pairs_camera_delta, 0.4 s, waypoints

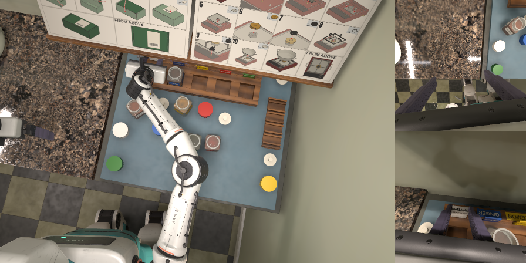R -160 -284 1115, 7 -58 81, 98 18 4, 43. L -507 12 884, -1 15 99, 100 2 0, 128. Base. Camera 1158, 1 -15 -99

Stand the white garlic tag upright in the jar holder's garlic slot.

R: position x=+1 y=+3 z=+2 rotation rx=+0.0 ry=+0.4 rz=-0.2 grip=-10 | L: position x=+0 y=+0 z=+0 | base forward=+0 left=+0 turn_left=+0.0
